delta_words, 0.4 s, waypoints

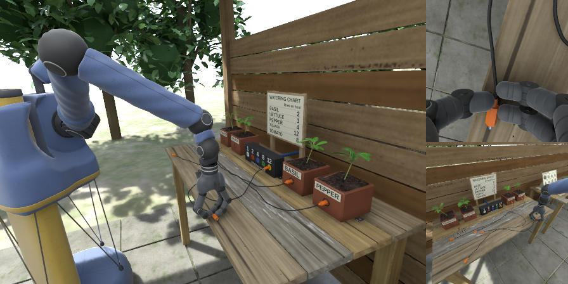R -36 516 758, -1 100 1, 82 0 57, 2, tips 0 -14 158, 15 8 160, -15 12 161. Base. Camera 524, -2 29 96, 100 7 0

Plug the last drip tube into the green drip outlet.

R right 2 up 29 away 2 ccw 1 close 2t500502499i500499499m500497499 B500500500
